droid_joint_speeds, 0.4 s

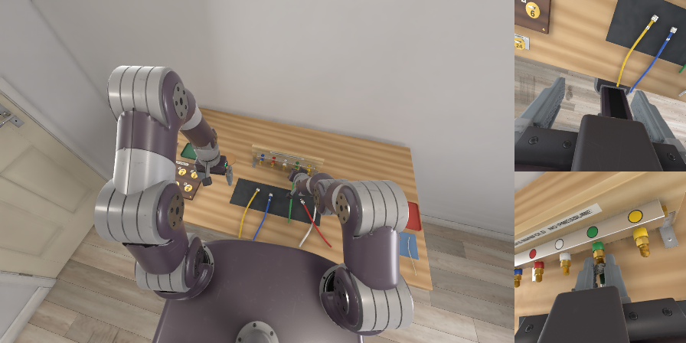R joints -11 54 81 18 6 -22 19, 585 -93 85, 74 10 -67, -12 -95 -28, 16. L joints 6 16 32 110 0 23 -6, 379 221 281, 0 0 -100, 0 -100 0, 94. Torso joints 934. Camera 11 13 946, 54 8 -84, 15 -99 0

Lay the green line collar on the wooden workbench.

[-0.29, 0.12, -0.63, 0.65, 1.58, -0.21, -1.75, 1.00, 0.01, 0.00, 0.00, 0.00, 0.00, 0.00, -0.01, 0.00, 0.000]
